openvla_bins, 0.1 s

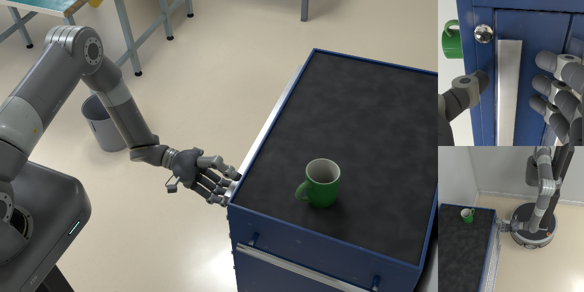R 37 102 1272, 90 35 -27, -2 64 77, 52, tips 0 -39 176, 30 36 178, 0 36 178, -30 36 178. Camera 1062, -9 -68 -73

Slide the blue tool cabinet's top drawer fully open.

128 128 128 128 128 128 80 128 132 128 128 125 128 128 125 128 128 125 128
